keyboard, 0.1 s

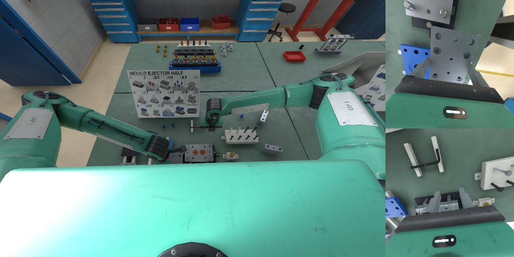R 93 651 341, -1 100 -1, 100 1 1, 48. L -129 647 162, -1 100 -1, 2 -1 -100, 96. Base. Head -2 61. Camera 749, 0 88 48, 100 0 0

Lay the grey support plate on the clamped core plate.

R> d10 f3 w28 L> d26 r3 w9 x10
